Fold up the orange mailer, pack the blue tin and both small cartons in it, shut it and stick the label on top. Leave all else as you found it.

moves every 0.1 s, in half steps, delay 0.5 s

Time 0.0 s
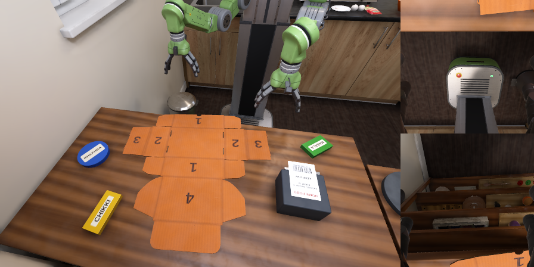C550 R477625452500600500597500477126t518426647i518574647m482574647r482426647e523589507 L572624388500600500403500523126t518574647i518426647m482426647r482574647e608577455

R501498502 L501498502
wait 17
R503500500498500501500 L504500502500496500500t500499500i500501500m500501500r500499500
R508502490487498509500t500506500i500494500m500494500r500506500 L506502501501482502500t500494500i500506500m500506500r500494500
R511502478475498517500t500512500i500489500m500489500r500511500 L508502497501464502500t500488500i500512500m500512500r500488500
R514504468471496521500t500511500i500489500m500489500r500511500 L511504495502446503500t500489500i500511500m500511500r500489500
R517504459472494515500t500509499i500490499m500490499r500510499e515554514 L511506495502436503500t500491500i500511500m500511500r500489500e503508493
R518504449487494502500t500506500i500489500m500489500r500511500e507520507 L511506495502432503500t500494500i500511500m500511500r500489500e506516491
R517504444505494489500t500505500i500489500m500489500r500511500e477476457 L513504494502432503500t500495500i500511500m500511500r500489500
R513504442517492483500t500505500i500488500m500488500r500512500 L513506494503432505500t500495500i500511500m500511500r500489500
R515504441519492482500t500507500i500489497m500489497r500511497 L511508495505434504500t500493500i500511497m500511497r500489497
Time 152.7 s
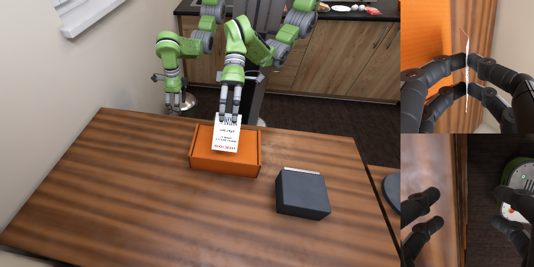C550 R474637406500600497518503598056t518464647i518536647m482536647r482464647e502602475 L520601349486564425488423437000t518505646i518494646m482495646r482507646e577602441

L507558534502500499500
L507558527504500499500
L505550518504500499500
L504540512504500499500
L502520506
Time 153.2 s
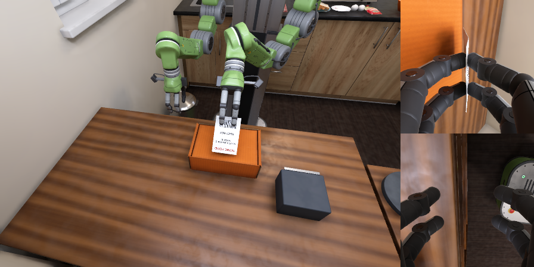C550 R473637406500600497518503598056t518464647i518536647m482536647r482464647e502602475 L521610353486564425488423437000t518505646i518494646m482495646r482507646e581607447

hold
hold
L501496502t500493496i500507497m500510495r500492496
L502494499502500499500t500498499i500503499m500503499r500497499
L501494494509500499500t500501500i500499500m500499500r500501500
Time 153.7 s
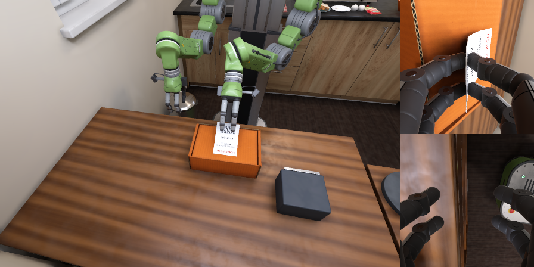C550 R474637406500600497518503598056t518464647i518536647m482536647r482464647e502602475 L522623358487567427488425435000t518505646i518494646m482495646r482507646e585610450

L500492493516500498500t500501500m500499500r500501500
L499492491524500496500t500502500i500498500m500498500r500502500
L499494488530500494500t500502500i500497500m500498500r500502500
L498494487537500494500t500506500i500493500m500493500r500505500
L498496487541500493500t500511500i500486500m500488500r500511500
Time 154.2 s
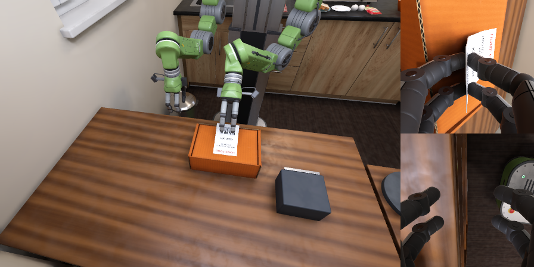C550 R474637406500600497518503598056t518464647i518536647m482536647r482464647e502602475 L522623358487568427487426434000t518506647i518493646m482494647r482507646e584610449

L498496487543500492500t500515500i500479500m500484500r500515500
L500500486543500492500t500517500i500475499m500483500r500518500
L500502486544500493500i500477499m500487500r500512500
L500502486544500493500i500484499
L501504487541500493500
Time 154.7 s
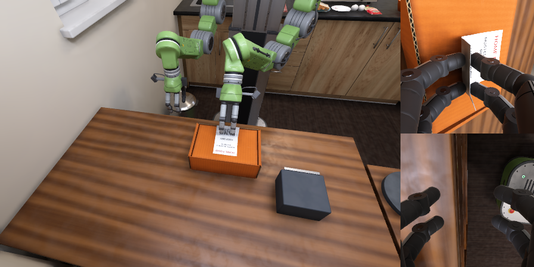C550 R474637406500600497518503598056t518464647i518536647m482536647r482464647e502602475 L522622355490584447484446417007t518511647i518488646m482489647r482512646e576600437

L500504490537500494500i500495500
L500510493535500495500i500499501
L502512496531500495500i500502501
L503514500519500496500i500505501
L504514502t500506500i500505501m500496500r500506500
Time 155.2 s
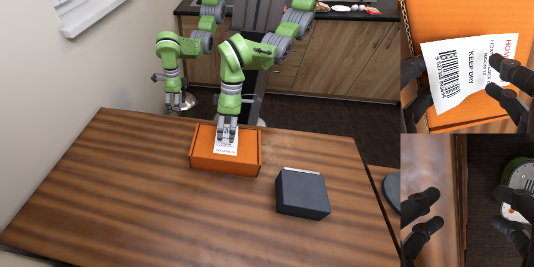C550 R473637406500600497518503598056t518464647i518536647m482536647r482464647e502602475 L521623352497599483482483403055t518530647i518459645m482469647r482530647e568582419

L505518507t500513500i500499500m500489499r500513500
L505518511t500519500i500495500m500484499r500519500
L505516511t500520500m500486499r500520500
L506516508t500517500m500495500r500518501
L505516507504500499500t500514500m500501500r500516501
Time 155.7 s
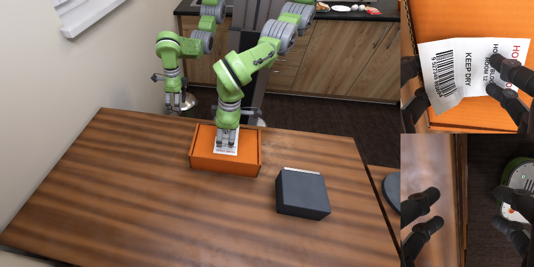C550 R474637406500600497518503598056t518464647i518536647m482536647r482464647e502602475 L521625351502600508482508402054t518530646i518460646m482469647r482530646e564570409

L505516507t500509501m500503501
L506516508t500503501i500502500r500507501
L506512508503500498500t500494501i500507500m500507500r500495501
L506496508500500500500t500487500i500513499m500512499r500487500
L505480504497500500500t500485500i500513499m500513499r500484500
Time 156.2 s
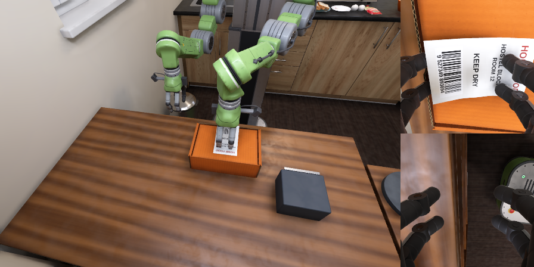C550 R474637406500600497518503598056t518464647i518536647m482536647r482464647e502602475 L521625353501600506482507402075t518547645i518456646m482453646r482542645e565572411

L500474483491500501500i500507500m500508500r500490500
L495482462488500501500t500505501i500489501m500490501r500510501
L496504463491500501500
L497522475t500506500m500490500r500510500
L500530490
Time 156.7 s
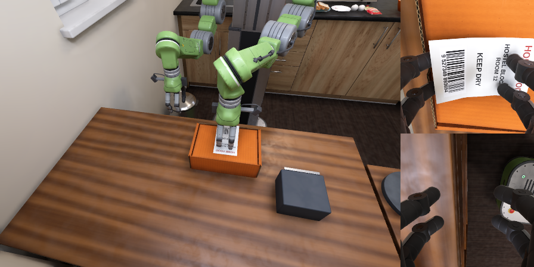C550 R473637406500600497518503598056t518464647i518536647m482536647r482464647e502602475 L521624354501600506482506402060t518541646i518465646m482464646r482537646e566573412

L500526497
L502520503
Lr500503501
Lr500503502
Lr500503502
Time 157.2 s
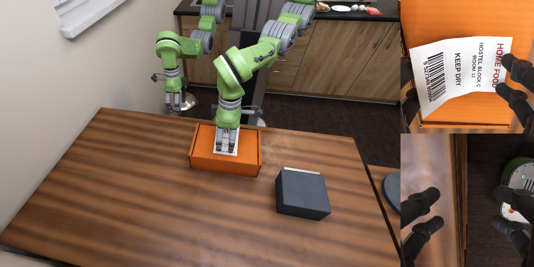C550 R473637406500600497518503598056t518464647i518536647m482536647r482464647e502602475 L520625346500600500482500402070t518544647i518457647m482457647r482543647e564572409

Lr500504502
hold
Lr500506502
L503510508510500498500
L504502509517500496500r500506502
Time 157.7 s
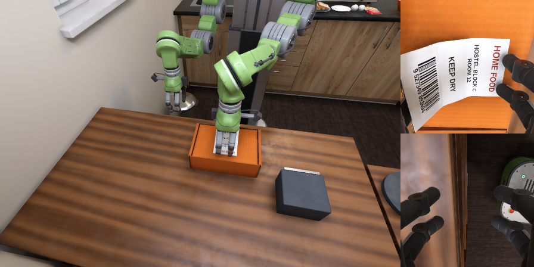C550 R474637406500600497518503598056t518464647i518536647m482536647r482464647e502602475 L520626346499600498482498402072t518544646i518456646m482456647r482542645e564573409

L504500517518500495500r500506502
R500500500 L507502527514500495500
L509504540
L511506546r500498501
L511506551r500493501
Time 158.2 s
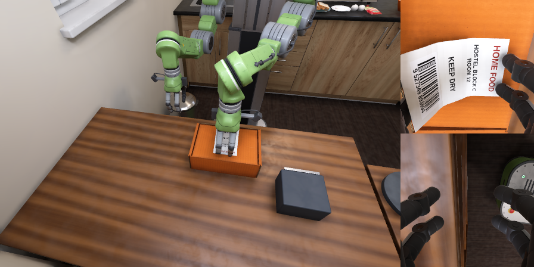C550 R474637406500600497518503598056t518464647i518536647m482536647r482464647e502602475 L520625346499600500482500402072t518544646i518456646m482456647r482543646e564571408

L511506551r500491501
L510506549r500490500
L511506546r500491500
L511506546r500490500
L509506545
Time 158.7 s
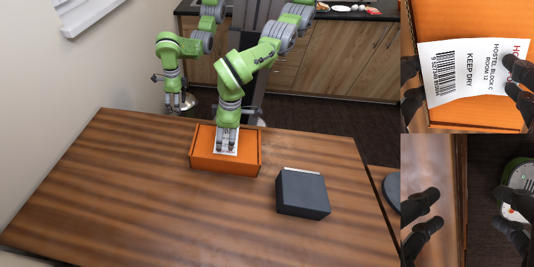C550 R473637406500600497518503598056t518464647i518536647m482536647r482464647e502602475 L521624353501600506482506402072t518544646i518456646m482456647r482553647e566574412

L509504540r500494500
L509504533
L506506523
L502508513
Lr500499499
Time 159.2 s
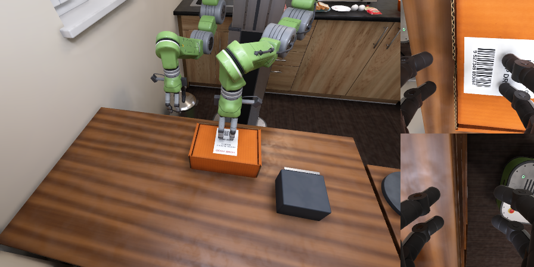C550 R473637406500600497518503598056t518464647i518536647m482536647r482464647e502602475 L523625364501600507482507402072t518544646i518456646m482456647r482544647e569579421

L502508506r500499500
hold
Lr500500501
L502502506
L502480506
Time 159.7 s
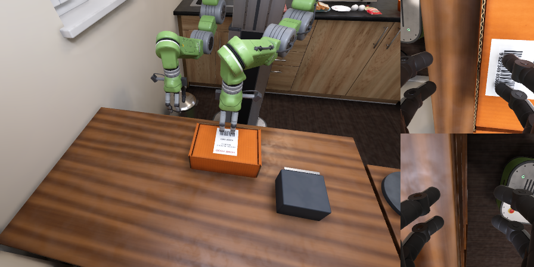C550 R474637406500600497518503598056t518464647i518536647m482536647r482464647e502602475 L524625369501600507482507402072t518544646i518456646m482456647r482542646e570580424

L502452506r500500501
L508428511486500505500r500501500
Re499502498 L519422523471500511500e535486556
L533428540462500515500
L540436550462500515500r500501500
L543456551468500513500e551546572
Re499502496 L536468541477498509500e537544552
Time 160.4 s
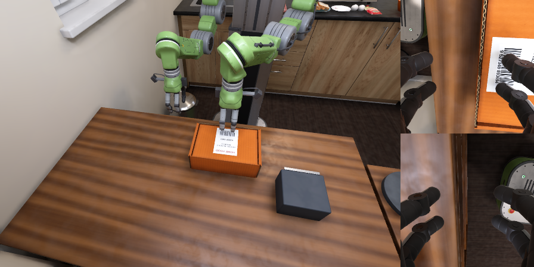C550 R473637406500600497518503598056t518464647i518536647m482536647r482464647e502602475 L524619369501600507482507402072t518544646i518456646m482456647r482542647e571576425

L522486524488498504500
L509494509496500501500
hold
hold
hold
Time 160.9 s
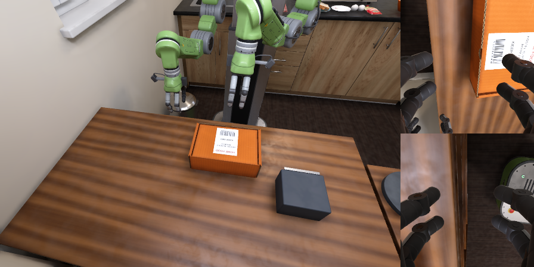C550 R474637406500600497518503598056t518464647i518536647m482536647r482464647e502602475 L532604379488596476484474405072t518544646i518456646m482456647r482543647e584584444

hold
L502498503
L502498503
hold
hold
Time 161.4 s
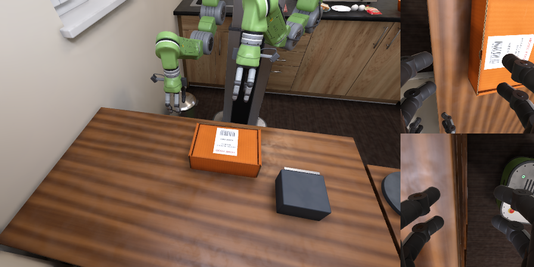C550 R473637406500600497518503598056t518464647i518536647m482536647r482464647e502602475 L534602380488595473484471406072t518544646i518456646m482456647r482544647e585585446

hold
hold
hold
hold
hold
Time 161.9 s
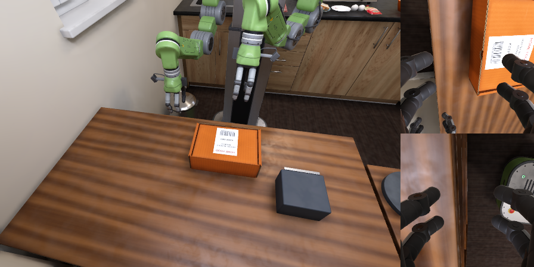C550 R473637406500600497518503598056t518464647i518536647m482536647r482464647e502602475 L534602381488595473484471406072t518544646i518456646m482456647r482544647e585585446

hold
hold
hold
hold
hold
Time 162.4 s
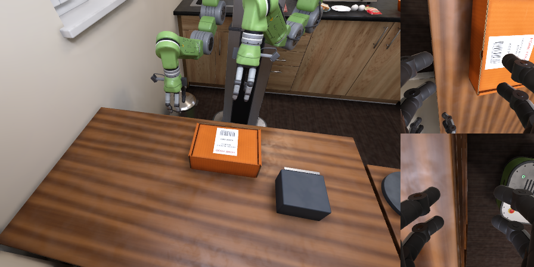C550 R473637406500600497518503598056t518464647i518536647m482536647r482464647e502602475 L534602381488595473484471406072t518544646i518456646m482456647r482544647e585585446

done
